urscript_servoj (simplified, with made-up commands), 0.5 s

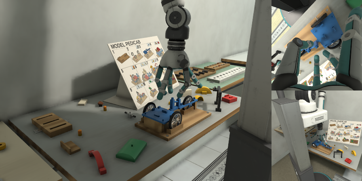R joints -33 64 137 -9 -22 23, 241 137 120, -3 5 -100, 95 32 -1, 40, tips 0 -29 147, 109 -35 133, 16 22 146, -16 22 146, -112 -37 130. Torso joints 976. Base. Camera -431 576 388, 87 -38 -31, -40 -91 0
servoj([-0.5808, 1.1192, 2.3948, -0.1571, -0.3807, 0.4000])
rq_move(191)
set_thumb([0.000, -0.029, 0.147])
set_index([0.109, -0.035, 0.133])
set_middle([0.016, 0.022, 0.146])
set_ring([-0.016, 0.022, 0.146])
set_little([-0.112, -0.037, 0.130])
set_torso([0.976])
set_base([0.000, 0.000, 0.0000])

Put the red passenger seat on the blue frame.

servoj([-0.1969, 1.0217, 2.4890, -0.1310, -0.3565, -0.2601])
rq_move(141)
set_thumb([0.000, -0.043, 0.147])
set_index([0.113, -0.036, 0.129])
set_middle([0.025, 0.035, 0.146])
set_ring([-0.025, 0.035, 0.146])
set_little([-0.113, -0.037, 0.129])
set_base([0.000, 0.000, -0.0002])
